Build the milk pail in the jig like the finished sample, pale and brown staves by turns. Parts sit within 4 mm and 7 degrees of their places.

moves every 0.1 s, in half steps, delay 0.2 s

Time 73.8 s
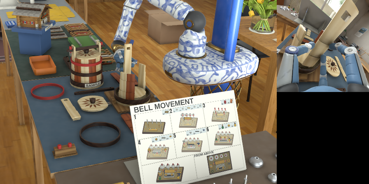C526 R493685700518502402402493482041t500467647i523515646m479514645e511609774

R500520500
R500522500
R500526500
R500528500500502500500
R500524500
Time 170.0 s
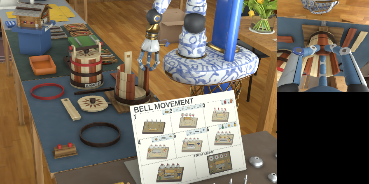C526 R520684689494600497494496400022t500482645i514507645m481510646e566554710

R499488498
R500474494500490500500
R501460489502478499500
R503452474504456501500t500494500i505503500m495503500
R506452448506432500500t500488500i510506500m490506500
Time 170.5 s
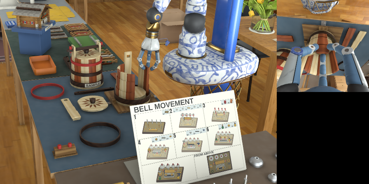C526 R520681689494600496496496400028t500478646i519511646m480511646e568553713

R508466421506414500500t500484500i514508500m486508500
R510490399508406498500t500485500i514508500m487508500e507512425
R512524392508406498500e503524391
R510558395504412499500e491536378
R508590414501422498500
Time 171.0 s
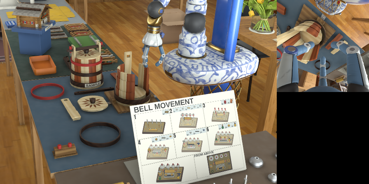C526 R522672674496600499555501416057t500463647i531518647m469518646e570553712

R506612436501434498500
R504622457499446498500
R501616475499458498500
R500596487498470499500
R500568494498482501500
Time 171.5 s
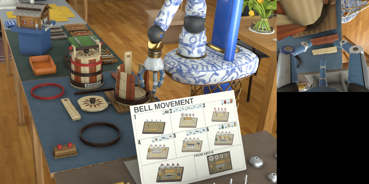C526 R525695653499600501595501468068t500458647i536521647m464521646e562566682

R500538500498490501500
R499516502
hold
hold
hold
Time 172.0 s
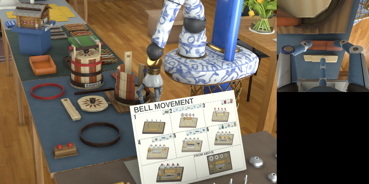C526 R525711651500600500599500485068t500458647i536521647m464521646e553575674

hold
R500506500
R500514500
R500526500
R500536500500502500500
R500536500
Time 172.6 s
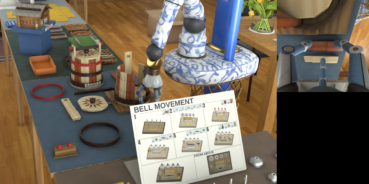C526 R525712651500600500599500484068t500458647i536521647m464521646e552576674

R501532502
R501522502
R500514500
R500506500
hold
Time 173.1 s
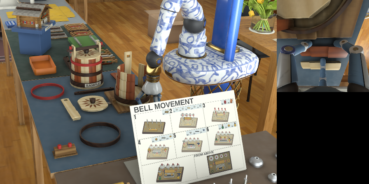C526 R525720651500600500599500483068t500458647i536521647m464521646e548581670

hold
Rt500503500i498499500m502499500
Rt500508500i493496500m507496500
Rt500512500i490494500m510494500
Rt500502500i498499500m502499500
Rt500504498i494497498m506496498
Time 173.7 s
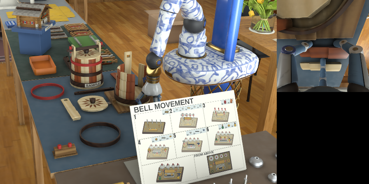C526 R525721651500600500599500484063t500461647i535520647m466520646e547582670

Rt500507497i489495496m512493496
Rt500510497i486494496m515491495
Ri489496497
Rt500508499i490498498m517490495
Ri491500498
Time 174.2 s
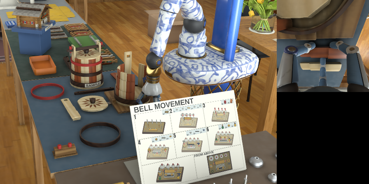C526 R525721651500600500599500484048t500469645i527513645m470518646e547582670

Ri491501498m515490495
Rt500506498i491502498
Ri490502498
Ri490502498e484498511
Re474498516
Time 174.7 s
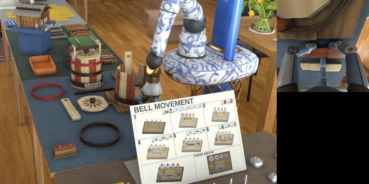C526 R525721651500600500599500484045t500472646i525512645m469518646e547582670

Rt500505498i491503498e472498519
Re475500516
R500496500
R500490500501500502500
R502480501504504507500t500505498i492496497m516491495
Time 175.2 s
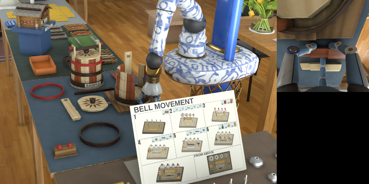C526 R525721652500600500599500484045t500472645i524513645m469518646e542582673

R503464503510512518500
R504450507515520531500e621476472
R505438511521528544500e659484467
R503430518523534556500i492501498e688502467
R502426520523536564500e700526472
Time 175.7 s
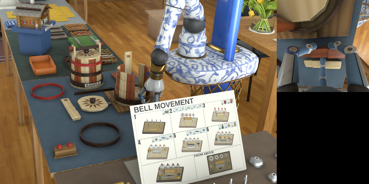C526 R525714653488599507596513477043t500473645i524510644m469518647e556577671

R502430527520534569500e692552480
R499436532517532572500
R496444537514530575500i492502499m515489495
R494454537511528578500
R492468536509522579500
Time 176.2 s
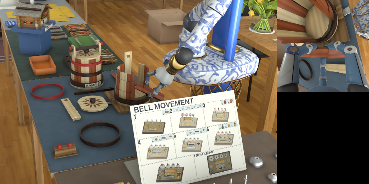C526 R523696660445577533564564458043t500473645i523510644m469518647e601584666

R492484536506518577500
R491502532505514574500i492503498
R489514526503510568500
R489520518502506556500
R493518512501504539500e512612513
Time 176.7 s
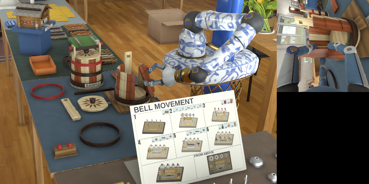C526 R520688670417526550502590456043t500473645i523511645m468517647e631621665

R496514507502502520500i494498498m517492495
R499506502500500508500
hold
Ri492500498m515490495
hold
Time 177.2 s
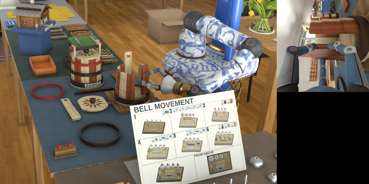C526 R519691673415499553472586458043t500473645i523510645m469518647e634646667

Ri492502498m514489495
hold
hold
R500500500500496500500
R500502500498494501500
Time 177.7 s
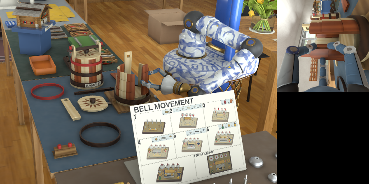C526 R519691673415499553472586458042t500473645i523509644m469518647e634646667

R501506502497490503500
R501512502497490503500e509506510
R501516502i492502498m515489495e500502500
R500522500498498501500e491502492
R500526500
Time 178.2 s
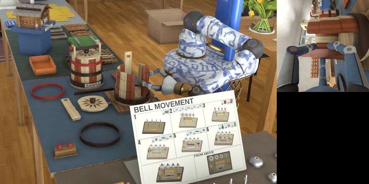C526 R519692673412498548474585455042t500473645i523510644m469518647e636648669

R500530500
R500526500
R500518500
R500510500499500498500
Ri492503498m515489494
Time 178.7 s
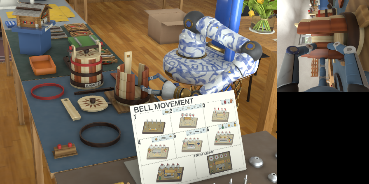C526 R519699673412498547474585454042t500473645i522510644m468517647e634650668

hold
hold
Rt500502500i496501499m508494498
Rt500499500i500499500m501500500
Ri501500500m500501500
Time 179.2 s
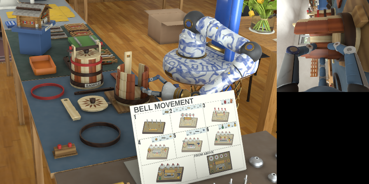C526 R519700673412499547474585454043t500473644i522511644m468517647e634651668

Rt500498500i502501500m499501500
Rt500498500i502502500m499501500
Rt500497500i503502500m498501500
Rt500490501i511508501m494504499
Rt500485502i515511502m490506499
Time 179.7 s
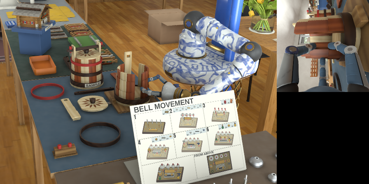C526 R519700673412499547474585454047t500471645i524511644m466519647e634651668

Rt500486502i514510502m493505500
Rt500491501i510508501m497502500
Ri510508501m501500500
Rt500498500i510509501
Ri511510501
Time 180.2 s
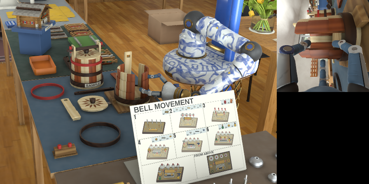C526 R519700672412499547474585454072t500454647i534517646m458524647e634650668

Ri512511500
Ri513512500
Ri513512500
R500504500i513513499
R503504497i512513499
R512502490494500502500i511513499
R525496480486500502500
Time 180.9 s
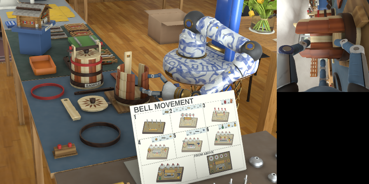C526 R519700672412499547475585454077t500453647i540521647m459524647e634650668

R534484475468502505500t500506500i495500500m505497500e515464508
R538470474446504508500t500511500i490495500m510494500e511422501
R535458477423510508500t500512500i491492500m510494500e504390499
R530450481409514508500t500512500i491493500m511494500e497370505
R521450487403522510500t500512500i490493500m511494500e488368510
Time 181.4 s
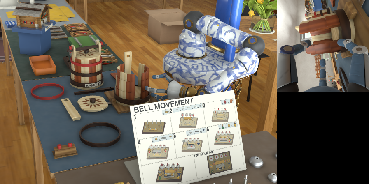C526 R526697668412507548472572437073t500458647i542526647m463522647e637641669

R512452492403528510500t500506500i490494500m506496500e482374516
R505456496402536508500t500505500i490494500m505497500e473382521
R498458501404540508500t500503499i498499499m503498499e474398526
R491462505408548506500t500507498i495497498m508495497e479418527
R487466506413552503500t500501500i497498500m502499500
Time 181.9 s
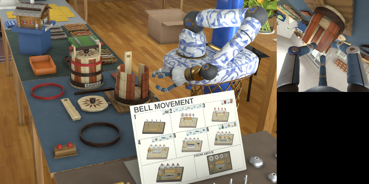C526 R531686664420541544451500413043t500472647i528516647m475514647e633608672

R483470507417558502500
R478474509419564501500i498499501
R474478510422568498500i498499500
R472480512428572496500
R470482513433576493500
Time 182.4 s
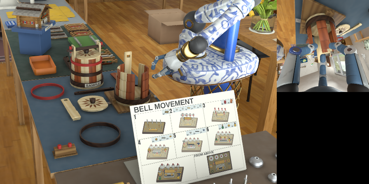C526 R528678665439571535421446470035t500475647i524513646m479512647e625588678

R470486513439580491500i499500500
R470492513444584487500
R472494512447588484500
R474498512455588482500
R476500511461590480500
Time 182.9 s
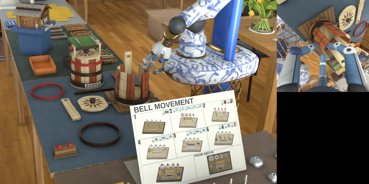C526 R522675668464591521429459558035t500475647i522513646m478513647e609575679

R481504508467588479500
R485504506472582477500
R491504505479566479500
R495504504487546485500
R499504502493526492500
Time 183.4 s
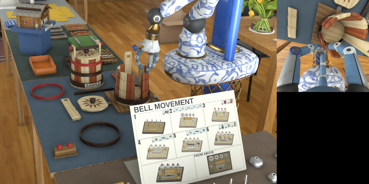C526 R517676670493600505492494600035t500475647i522513646m478513647e591571676

hold
hold
hold
hold
hold
R500506500500502500500
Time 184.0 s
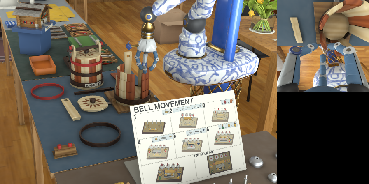C526 R517676670500600500515500599035t500475647i522513646m478513647e586571675

R500516500500504500500
R499526498500506500500e492516481
R499532498500506500500e490518480
R499526498e490512486
R498516501e491506492
R500508500498500501500e497502497
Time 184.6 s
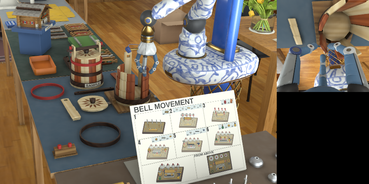C526 R517681669501600500518500598035t500475647i522513646m478513647e585573672

hold
hold
Rt500503500i498499500m503498500
Rt500509500i494496500m508496500
Rt500512500i490494500m511494500
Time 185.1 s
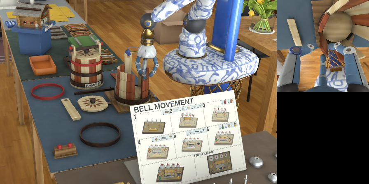C526 R517684669500600499519501598034t500475647i522513646m478513647e584574671

Rt500511500i490494500m510494500
Rt500505500i496498500m505497500
Rt500503500i498499500m503498499
Rt500504498i495497497m506497497
Rt500508496i489493494m511495494
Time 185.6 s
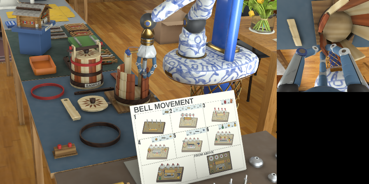C526 R517684669500600499519501598013t500487647i514508647m488507647e584574671

Rt500510494i485491491m514493492
Rm511495493
Ri485490491m509499495
Ri487491492m508500496
Rm508501497
R500498500
R500492500
R500482500i487490492m509502497
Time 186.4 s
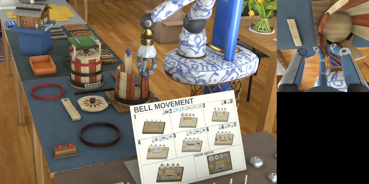C526 R517684669500600499519501598006t500491645i513508646m493502644e584574671

R499462502500494500500
R499440504500482500500
R500414506498460501500
R498394513498440501500t501506497i486489491m509503496
R495384526498420501500
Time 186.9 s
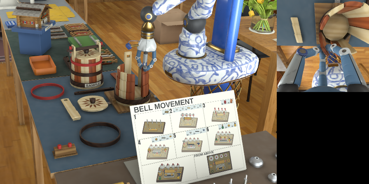C526 R517674670500600499510501600006t500491645i514508646m493503645e586571675

R492384538499404502500e506446611
R490398551499396502500t501505497m508504497e502456606
R490414559499394502500
R488438566499392504500
R485458569498392507500
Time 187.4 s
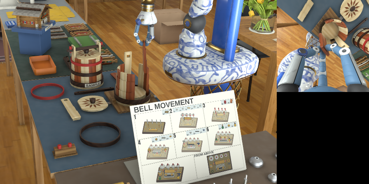C526 R515646678500600495436503577006t500491645i514508646m493503644e589557701

R484480572498392507500
R484500574500396506500t501505498i485489490m507504498e493498506
R482528572500410506500e485500490
R482554566500426506500e470496496
R480584554499452504500
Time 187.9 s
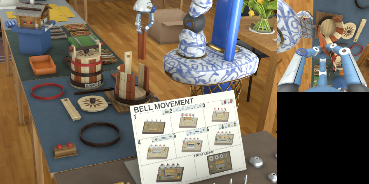C526 R511639697500600492400499493006t500491645i514508646m493503644e589554711

R481606541501474504500t501505497m506504498
R486616523t501505497
R489608505t501505497
R493580492t501505498i484488490
R495552489t501505498e438512552
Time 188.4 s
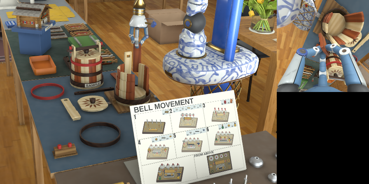C526 R507664707500600492407497463006t500491645i514508646m493504644e573552721

R500526492t501505498
R501508496500500500500t501505497
Rt501505497
Rt501505497
Rt501505498i484489490
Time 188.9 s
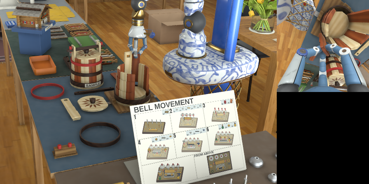C526 R506674706500600492407497463006t500491645i514508646m493504644e558553734

R500500500t501505498
Rt501505498
Rt501505497
Rt501505497
R500502494501502502500t501505497
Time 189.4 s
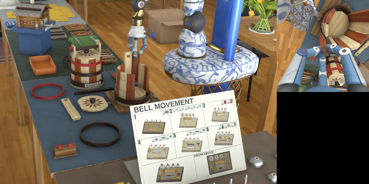C526 R506674706500600492407497463006t500491645i514508646m493504644e558553734

R500504485502504501500t501504498
R499506477502504501500t501504498
R497510476502504501500t501505498
R499512482t501505498
R499512488501502502500t501505498
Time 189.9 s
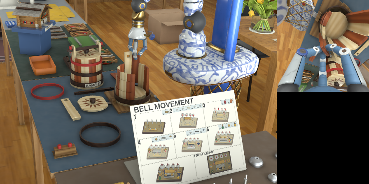C526 R506675703499600493406496465006t500491645i514508646m493504644e557554734

R500516494t501505497
R499520498t501505497
R500526500t501505497
R500528500t501504498
R500522500t501504498
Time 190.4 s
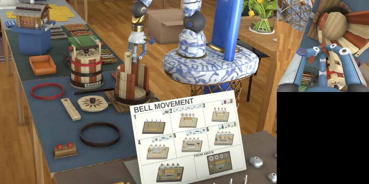C526 R505679701498600494406496467006t500491645i514508646m493504644e551555735

R500516500t501504498e479510513
Rt501505498e487506512
Rt501505498
Rt501505498
Rt501504497
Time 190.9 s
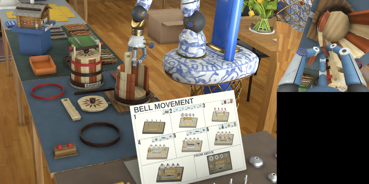C526 R505684701497600494406496467006t500491645i514508646m493504644e545558737

Rt501503498i488491493m504501499
Rt500501500i496497498m502501500
Rt500500501i501500500m500501500
Rt500499500i501501500m499501500
Rt500498500i501501500m498502500
Rt500497500i501501500m497502500
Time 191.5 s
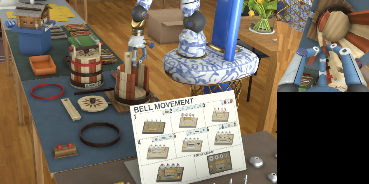C526 R505684701497600494406495467007t500491645i515509647m493503645e545558737

Rt500492500i504502499m493504500
Rt500490500i506503499m492505501
Rt500492501i504502500m492505502
Rt500495501i501500500
Rt500498501i498499500
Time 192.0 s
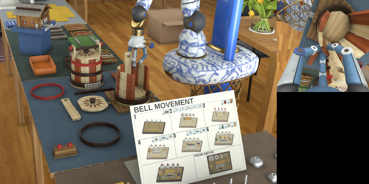C526 R505684701497600494406495467020t500483645i519511646m487507644e545558737

R500492500i498499500
R501482502500498500500
R507466510500486500500m499501500
R514456521502472501500t500497500i502501500m496502500
R520458540502452501500t500491500i507504500m492505500e575480484
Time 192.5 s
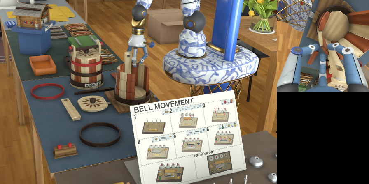C526 R505682701497600494406495466027t500478646i519511646m482510646e547557737

R522464554505434503500t500486500i512507500m488507500
R513478571505418503500t500483500i515509500m485509500
R499496588505406503500i512507500
R480516600505398503500t500493500e477512584
R462534603505398503500m497502500e447530622
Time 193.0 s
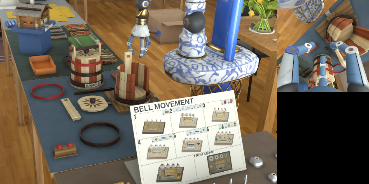C526 R510673712498600496432495427052t500465646i529517647m471517646e565552732

R446556593507398502500
R433574583507400502500
R425590564507404502500
R424600547507408502500
R428602525507416502500e400594550
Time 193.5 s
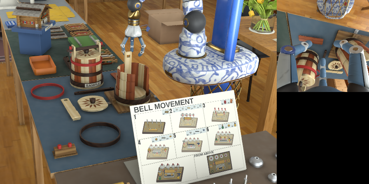C526 R499683736500600497516497401067t500458646i536521646m464521646e551562762

R436598511505426503500e410588529
R452576500505444503500e435574519
R469552495503462503500e458560521
R484530494503480503500e477538515
Re491516505
